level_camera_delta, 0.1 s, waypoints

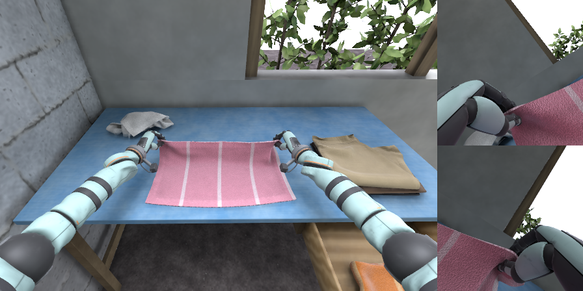R 212 481 612, -34 67 66, -1 -70 71, 0, tips 15 35 103, 17 42 104, 3 39 106. L -211 480 611, 34 67 66, 0 70 -71, 0, tips 14 -37 103, 19 -47 106, 5 -44 104. Base. Head 0 32. Camera 1377, 0 63 78, 100 0 0

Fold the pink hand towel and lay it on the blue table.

R499509492502501501500t505536475i498477485m502484490 L501508492502500499500t505466476i497529483m500511494 B501500500
